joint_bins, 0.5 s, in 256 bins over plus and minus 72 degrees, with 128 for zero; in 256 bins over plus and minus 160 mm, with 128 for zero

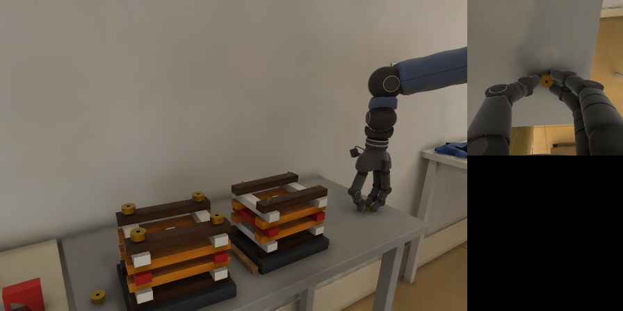R joints 113 79 -128 117 -73 -4 -120, 549 -566 22, 0 0 -100, -41 -91 0, 16, tips 0 -20 176, 15 19 178, -15 18 178. Torso joints 632. Base. Camera 261 379 456, 63 -72 -31, -75 -66 2

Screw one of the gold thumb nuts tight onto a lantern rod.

131 123 132 132 123 132 120 0 128 142 122 128 117 123 128 119 124 128 128 128 128
